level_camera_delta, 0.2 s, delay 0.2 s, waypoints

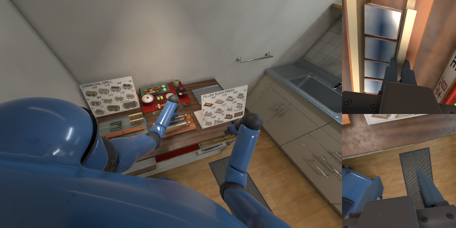R 376 633 328, 10 95 28, 95 -18 26, 64. L 17 792 529, 0 100 1, -29 -1 96, 11. Base. Head 24 54. Camera 1703, 0 81 59, 100 0 0

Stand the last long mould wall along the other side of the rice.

R500500499 L500503500500500499489 B500500500 E497499
